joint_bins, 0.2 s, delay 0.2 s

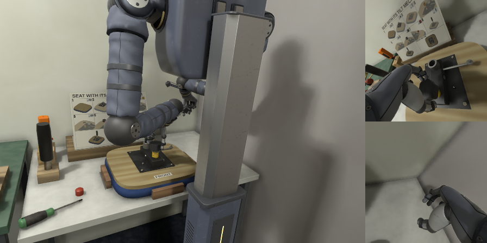R joints 20 19 -34 91 -10 -94 83, 531 -245 220, 0 0 -100, 57 -82 0, 41, tips 15 19 124, 24 75 125, 6 75 125, -10 40 66, -22 39 59. L joints -16 10 -53 110 -42 -84 77, 279 45 166, 0 0 -100, -92 -40 1, 62, tips 15 -8 124, 24 -85 126, 6 -85 126, -10 -40 66, -22 -39 59. Torso joints 925. Base. Camera -580 408 589, 82 -47 -31, -47 -88 8

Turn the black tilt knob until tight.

128 128 128 128 128 129 128 107 128 128 128 128 128 128 128 128 128 128 128 128 128 128 128 128 127 128 127 128 128 128 145 128 124 128 128 131 128 128 132 128 128 128 128 128 128 128 128 128 128 128
